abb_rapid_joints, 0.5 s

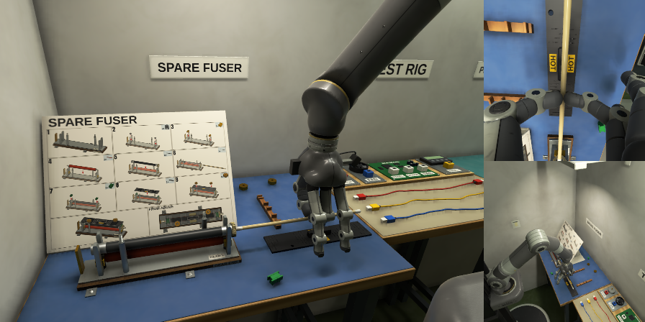R joints 23 40 34 118 -50 39 -152, 528 53 63, 0 1 -100, -100 -3 0, 0, tips 0 -15 158, 30 94 176, 0 9 160, -30 94 176. Torso joints 792. Camera 30 351 440, 89 -23 -39, -24 -97 3
MoveAbsJ [22.5,40.3,34.0,117.7,-50.2,39.0,-152.3], vmax, fine, tool0;
g_MoveTo 0.1;
Set_thumb [0.0,-14.6,157.7];
Set_index [30.3,94.0,176.0];
Set_middle [0.0,8.9,159.9];
Set_ring [-30.3,94.2,175.9];
Set_torso [791.6];

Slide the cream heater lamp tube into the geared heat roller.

MoveAbsJ [14.3,41.3,34.1,115.9,-50.5,40.2,-145.0], vmax, fine, tool0;
g_MoveTo 0.0;
Set_thumb [0.0,-11.2,156.0];
Set_index [30.3,94.1,175.9];
Set_middle [0.0,3.6,157.0];
Set_ring [-30.3,94.9,175.9];
